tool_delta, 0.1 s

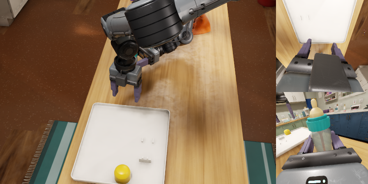R -29 862 1056, -79 0 -61, -61 0 79, 56. L -36 793 798, 0 100 0, -94 0 35, 70. Camera 947, 0 70 71, 100 0 0

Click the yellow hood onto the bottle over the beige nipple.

R500500500500500500495 L547483514500500489500
